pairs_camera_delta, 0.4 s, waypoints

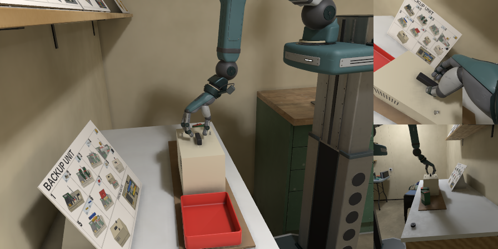R 38 27 1043, 7 98 18, -99 8 -9, 31, tips 15 24 125, 21 69 126, 4 70 125. Camera 587, -5 -94 -35

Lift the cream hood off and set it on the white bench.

position x=+1 y=+13 z=+4 rotation rx=+0.0 ry=+0.1 rz=+0.1 grip=-1 thumb thumb_x=+0 thumb_y=+0 thumb_z=+0 index index_x=+0 index_y=+0 index_z=+0 middle middle_x=+0 middle_y=+0 middle_z=+0
